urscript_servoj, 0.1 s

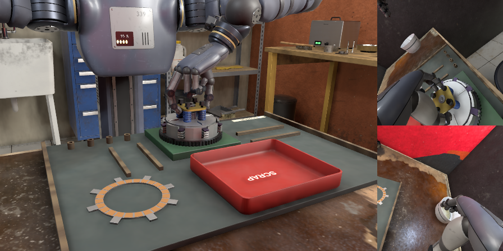R joints 107 70 -69 118 -103 106 -117, 461 -346 297, 0 0 -100, 92 -39 0, 96, tips 15 -12 123, 21 106 124, 4 106 125, -13 107 122, -28 104 102. L joints 102 41 -105 111 113 -45 -27, 450 40 95, 0 -2 -100, -5 100 -2, 55, tips 15 -12 124, 24 -83 126, 6 -81 126, -10 -40 66, -21 -39 60. Torso joints 529. Camera 1061 -232 268, -87 38 -31, 40 92 2
servoj([1.8700, 1.2242, -1.2068, 2.0587, -1.7961, 1.8501, -2.0396]) # right
rq_move(0) # right
set_thumb([0.015, -0.012, 0.123]) # right
set_index([0.021, 0.106, 0.124]) # right
set_middle([0.004, 0.106, 0.125]) # right
set_ring([-0.013, 0.107, 0.122]) # right
set_little([-0.028, 0.104, 0.102]) # right
servoj([1.7858, 0.7074, -1.8413, 1.9289, 1.9719, -0.7817, -0.4764]) # left
rq_move(109) # left
set_thumb([0.015, -0.012, 0.124]) # left
set_index([0.024, -0.083, 0.126]) # left
set_middle([0.006, -0.081, 0.126]) # left
set_ring([-0.010, -0.040, 0.066]) # left
set_little([-0.021, -0.039, 0.060]) # left
set_torso([0.529])

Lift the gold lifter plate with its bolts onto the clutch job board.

rq_move(130) # left
set_thumb([0.015, -0.016, 0.124]) # left
set_index([0.024, -0.078, 0.126]) # left
set_middle([0.006, -0.076, 0.126]) # left
